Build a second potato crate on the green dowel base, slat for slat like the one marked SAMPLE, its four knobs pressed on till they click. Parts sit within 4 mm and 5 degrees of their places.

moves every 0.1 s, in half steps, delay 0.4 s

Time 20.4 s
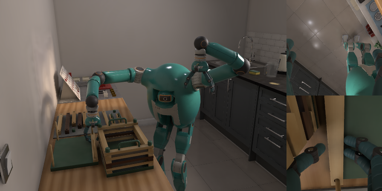C518 R424676592497600496403496475031t500476645i512524647m488524646e424603668 L575597577501600500412500547126t500575645i512426647m488426647e638573599

R461424537
R444446552
R431474563
R427496566502500500500
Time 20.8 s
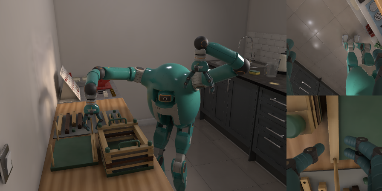C518 R423657592497600495403495475032t500475645i512524647m488524646e424594671 L575597577501600500412500547126t500575645i512426647m488426647e638573599

R426510568e477498558
R426514568
R426516570
R426520570502500500500
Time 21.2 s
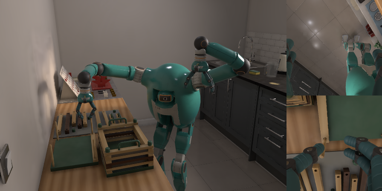C518 R412644603497600496403496476032t500475645i512524647m488524646e420589681 L575597577500600500412500547126t500575645i512426647m488426647e638573599

R426518568
R426518568502502498500
R426516570
R426516568e497502534
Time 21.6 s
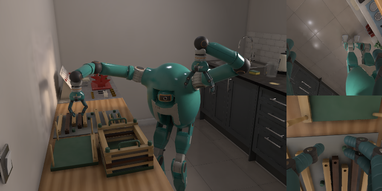C518 R395647618497600497403496475032t500475645i512524647m488524646e415590693 L575597577501600500412500547126t500575645i512426647m488426647e638573599

R424516568
R426516568502500500500
R428518569
R433520565
